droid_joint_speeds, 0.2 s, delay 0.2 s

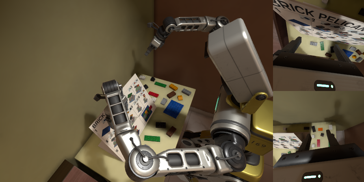R joints 135 44 -115 90 -78 68 33, 560 -220 345, 56 10 -82, 18 -98 0, 52. L joints 111 39 -97 81 -75 99 -138, 503 220 240, 0 0 -100, 0 -100 0, 110. Torso joints 299. Base. Camera 194 496 851, 38 -56 -73, -87 -49 -8

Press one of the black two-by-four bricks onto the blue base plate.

[-0.09, -0.02, -0.03, 0.04, -0.07, -0.10, 0.07, 0.53, 0.00, 0.00, 0.00, -0.01, 0.00, 0.00, 0.00, 0.00, 0.000, 0.000, 0.000, 0.00]
